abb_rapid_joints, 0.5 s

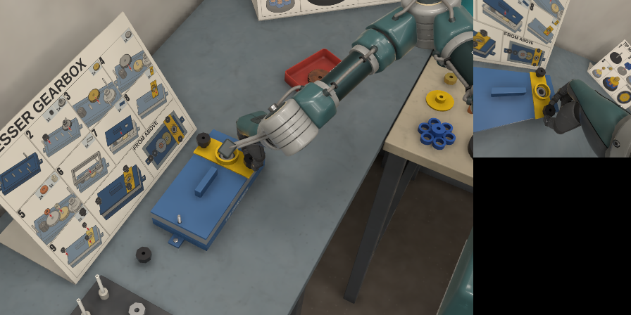R joints 89 48 -105 119 47 -89 113, 514 -169 78, 0 1 -100, 80 -60 0, 12, tips 15 27 124, 16 64 125, 7 45 63, -10 43 56, -22 42 51. Torso joints 710. Base. Camera 171 486 1043, 30 -53 -79, -87 -50 0
MoveAbsJ [89.1,48.1,-105.0,118.6,46.7,-89.4,112.8], vmax, fine, tool0;
g_MoveTo 12.0;
Set_thumb [14.7,27.5,124.0];
Set_index [16.1,63.8,124.9];
Set_middle [6.6,45.2,62.8];
Set_ring [-10.0,42.9,55.9];
Set_little [-22.2,42.1,51.0];
Set_torso [710.2];
Set_base [0.0,0.0,0.0];

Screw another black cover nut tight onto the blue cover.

MoveAbsJ [85.6,31.9,-99.3,93.3,76.7,-114.5,165.4], vmax, fine, tool0;
g_MoveTo 0.0;
Set_thumb [18.7,43.5,119.0];
Set_index [17.9,49.5,120.3];
Set_middle [6.6,44.4,63.3];
Set_ring [-10.1,43.0,55.8];
Set_little [-21.8,42.2,51.1];
Set_torso [713.9];
Set_base [0.1,0.0,0.0];
